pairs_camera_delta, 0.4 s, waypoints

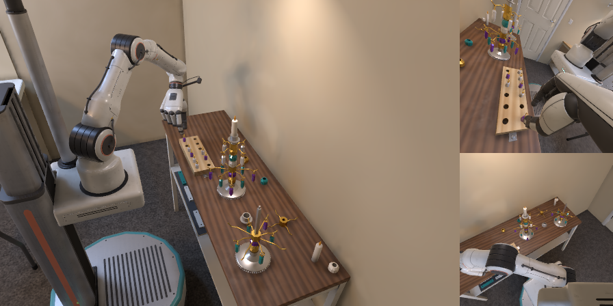R -240 -122 1540, 8 83 55, -16 55 -82, 13, tips 30 40 177, 30 92 177, 8 57 91, -14 54 84, -30 54 77. Base. Camera 945, 3 -80 -60

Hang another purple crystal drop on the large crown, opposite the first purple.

position x=-1 y=+39 z=+34 rotation rx=+0.3 ry=+0.2 rz=+0.1 grip=-1 thumb thumb_x=+0 thumb_y=+0 thumb_z=+0 index index_x=+0 index_y=+0 index_z=+0 middle middle_x=-1 middle_y=+0 middle_z=+0 ring ring_x=+0 ring_y=+0 ring_z=-1 little little_x=+1 little_y=+0 little_z=+1 | base forward=+0 left=+0 turn_left=+0.0
